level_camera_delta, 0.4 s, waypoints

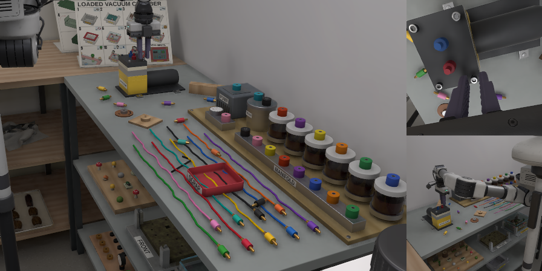R -190 533 1852, 0 100 0, 90 0 43, 16. Base. Camera 680, 2 41 91, 100 -5 0

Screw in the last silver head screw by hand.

R500504500500402500500
